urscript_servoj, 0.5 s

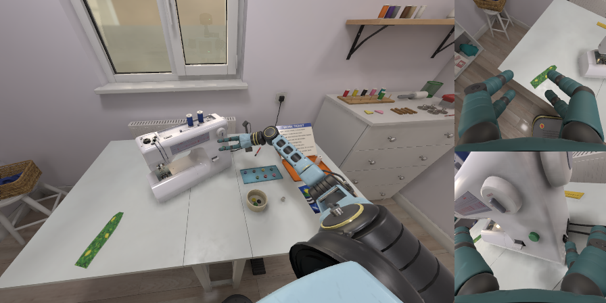R joints 21 49 -5 73 102 -55 60, 618 -389 912, 72 56 -42, 34 -81 -48, 112, tips 19 -92 115, 19 92 115, -19 68 130, -19 -92 115. L joints 115 81 -95 134 -107 80 -31, 474 290 1080, 64 5 -77, 9 -100 0, 51, tips 19 34 131, 19 -33 131, -19 -33 131, -19 33 131. Torso joints 664. Base. Head -34 40. Camera 123 -48 1373, 63 -43 -65, -57 -82 0
servoj([0.3641, 0.8615, -0.0947, 1.2801, 1.7832, -0.9578, 1.0390]) # right
rq_move(0) # right
set_thumb([0.019, -0.092, 0.115]) # right
set_index([0.019, 0.092, 0.115]) # right
set_middle([-0.019, 0.068, 0.130]) # right
set_ring([-0.019, -0.092, 0.115]) # right
servoj([2.0076, 1.4170, -1.6526, 2.3343, -1.8702, 1.3995, -0.5493]) # left
rq_move(139) # left
set_thumb([0.019, 0.034, 0.131]) # left
set_index([0.019, -0.033, 0.131]) # left
set_middle([-0.019, -0.033, 0.131]) # left
set_ring([-0.019, 0.033, 0.131]) # left
set_torso([0.664])
set_base([0.000, 0.000, 0.0000])
set_head([-0.6009, 0.7007])

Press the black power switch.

servoj([0.4956, 0.7501, -0.1564, 1.0602, 1.7579, -0.9727, 0.8997]) # right
set_index([0.019, 0.091, 0.115]) # right
set_middle([-0.019, 0.069, 0.131]) # right
set_index([0.019, -0.034, 0.131]) # left
set_middle([-0.019, -0.034, 0.131]) # left
set_base([0.000, 0.000, 0.0002])
